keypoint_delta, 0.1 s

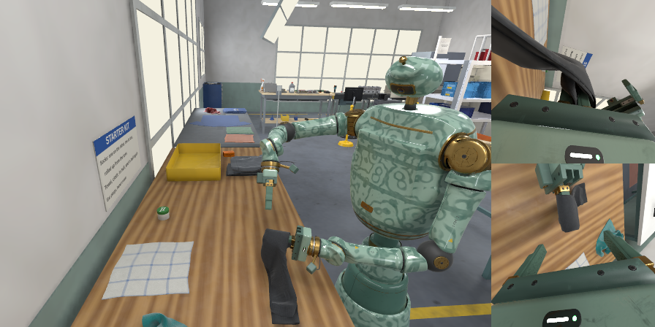R 89 466 802, -5 85 -52, -9 -52 -85, 110. L 106 561 753, -98 -8 19, 7 -100 -6, 4. Base. Camera 1518, 1 36 93, 100 -2 0

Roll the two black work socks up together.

R500500500 L500502499500511505499501493 B500500500
